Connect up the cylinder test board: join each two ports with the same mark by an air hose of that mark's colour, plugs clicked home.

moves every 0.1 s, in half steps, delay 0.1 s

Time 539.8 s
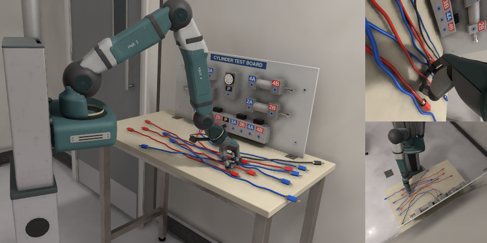C518 R557634536529591471570500571000t518537607i520553608m506545563e497500519

Rt499488501i497516501m500500507
Rt499489501m500500506
Rt499495500i499505500m500500504
Rt500499500
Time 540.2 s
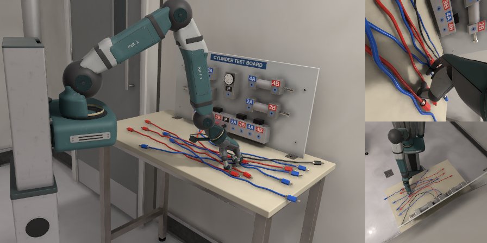C518 R557634536529591471570500571014t517527607i517568608m506544572e497500519

hold
R502484499
R505462495499498498500i500499500
R517450488491492494500
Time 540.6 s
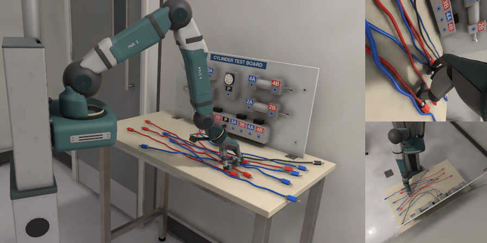C518 R557632536529591471570500571016t517526607i517569608m506544574e496500519

R536450480485486488500
R550462475479482484500
R552476474477482484500
R545484476481484485500
